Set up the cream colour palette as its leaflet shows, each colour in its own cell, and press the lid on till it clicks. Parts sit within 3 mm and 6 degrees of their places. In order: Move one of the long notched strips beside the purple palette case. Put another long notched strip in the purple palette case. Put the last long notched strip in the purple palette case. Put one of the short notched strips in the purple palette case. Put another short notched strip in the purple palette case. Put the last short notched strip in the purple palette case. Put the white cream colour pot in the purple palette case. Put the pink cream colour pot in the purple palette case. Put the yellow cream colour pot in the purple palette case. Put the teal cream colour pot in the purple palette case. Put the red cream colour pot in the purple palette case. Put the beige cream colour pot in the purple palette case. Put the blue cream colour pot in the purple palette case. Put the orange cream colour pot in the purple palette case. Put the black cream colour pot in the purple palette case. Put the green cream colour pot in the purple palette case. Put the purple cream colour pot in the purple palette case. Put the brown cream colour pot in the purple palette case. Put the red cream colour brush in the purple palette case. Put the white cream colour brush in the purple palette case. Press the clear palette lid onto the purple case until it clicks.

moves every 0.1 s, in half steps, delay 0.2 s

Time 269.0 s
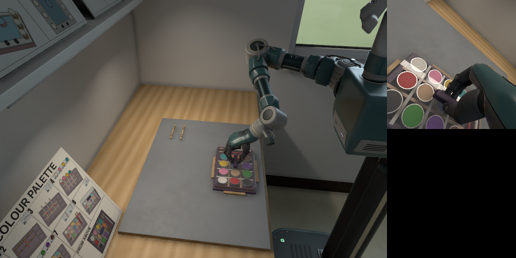C535 R544684460496600502401496512009t514534624i522558625m506558625r490543556l478541551e569607533

hold
hold
R501498498t502515495i500493498m500493497
Rt499500500i500499500m500499500
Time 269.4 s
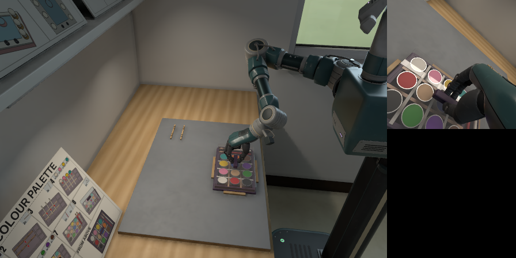C535 R544684460497600502401496512009t515534624i522559625m506559625r490543556l478541551e569606533

Rt500499500i500501500m500501500
R501496498t500501500i499500500m500500499
R503486499t500501499i499500499m500500499
R503474499t500500499i500501500m500501500
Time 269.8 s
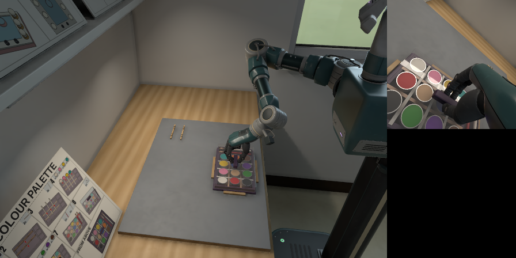C535 R544684460496600502401496512013t515532625i523560625m506560625r490543556l478541551e569606533

R504454497t500493499i500508499m500508500r500499502l500500502
R504436497502500501500t500490500i501511500m500511500r500498504
R503422499i501508500m500509500l501498505
R501418498t500496500m500504500r500499506l500499503
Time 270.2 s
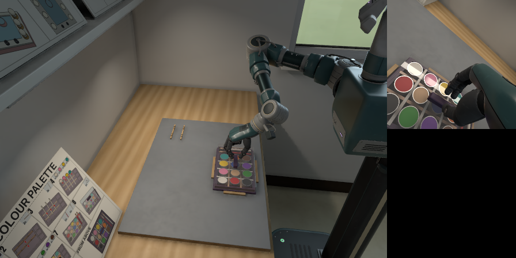C535 R544675460496600502401496512025t514527624i523566625m506566625r490542557l478541553e570601534

R501420498l501497504e518444509
R501426498l501499503e518448509
R502444496r500500502e514464507
R504466497r500500502e511480506
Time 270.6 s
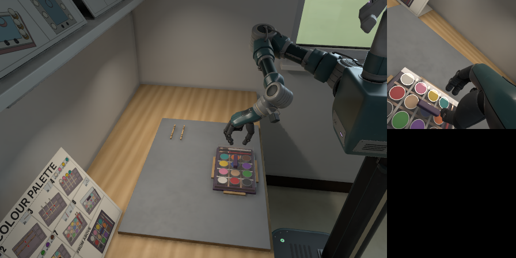C535 R544658460496600502401495513032t514523624i523570625m506570625r490541563l479538557e573589536

R501484498l500500501
R501494498r500500502l500500501
Rr500499501
hold
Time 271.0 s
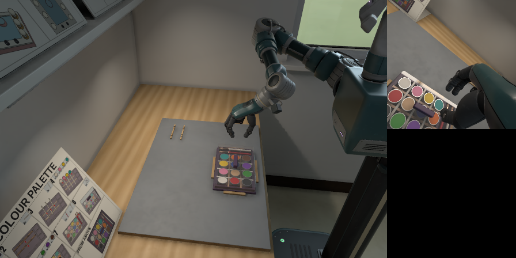C535 R544653460496600502401496513032t514523624i523570625m506570625r490541565l479539559e574587536

hold
hold
hold
hold
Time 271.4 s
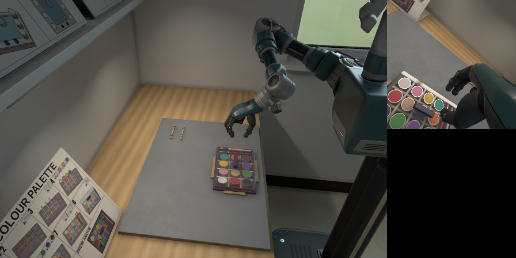C535 R544653460496600502401496513032t514523624i523570625m506570625r490540566l479539559e574587536

hold
hold
hold
hold
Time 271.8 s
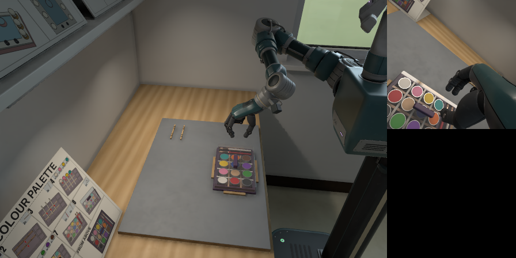C535 R544653460496600502401496513032t514523624i523570625m506570625r490540566l479539559e574587536

done
